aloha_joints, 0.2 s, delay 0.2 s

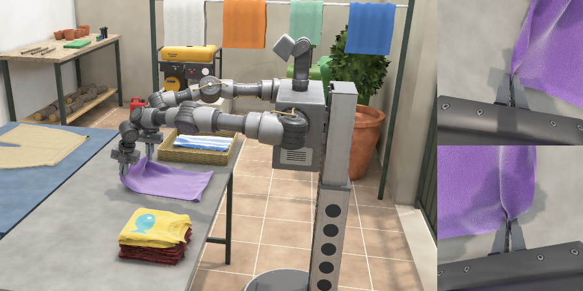R joints 95 -7 -138 32 -57 44 52, 711 -112 70, 6 8 -100, 100 0 6, 6. L joints 94 -7 -138 29 -46 38 58, 761 96 78, 24 -14 -96, -97 -3 -24, 4. Torso joints 687. Base. Camera 62 1799 923, 16 -92 -37, -98 -17 1
[1.646, -0.130, -2.409, 0.499, -0.807, 0.665, 1.006, 0.04, 1.666, -0.129, -2.414, 0.551, -0.988, 0.770, 0.913, 0.06, 0.687, 0.000, 0.000, 0.000]

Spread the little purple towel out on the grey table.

[1.522, -0.176, -2.491, 0.337, -0.681, 0.641, 1.048, 0.00, 1.588, -0.135, -2.421, 0.473, -0.903, 0.725, 0.927, 0.04, 0.687, 0.000, 0.000, 0.001]
